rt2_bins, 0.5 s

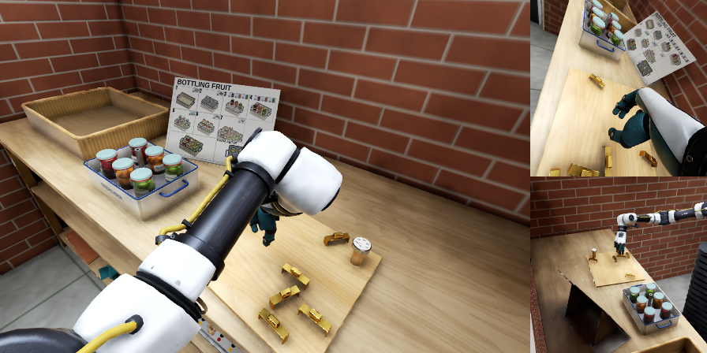R 451 -538 129, 1 0 -100, 77 63 0, 26, tips 15 26 124, 23 67 125, 6 67 125, -10 40 66, -21 40 59. Base. Camera 86 -627 525, 80 20 -56, 27 -96 4

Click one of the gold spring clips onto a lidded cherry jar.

0 96 73 118 127 128 140 187 128 128 128 128 128 128 128 128 128 128 128 128 128 128 128 128 128 128
